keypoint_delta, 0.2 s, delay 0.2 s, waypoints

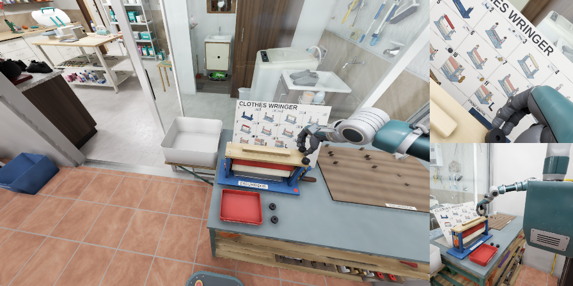R 342 431 386, -1 100 0, 0 0 100, 28, tips 15 25 124, 24 68 126, 6 68 125, -10 42 58, -22 41 52. Base. Camera 633, 0 72 69, 100 0 0

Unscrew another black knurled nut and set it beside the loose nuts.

R501500501483500509515500494t500499500i500500500m500500500r500498505l501498504 B500500500
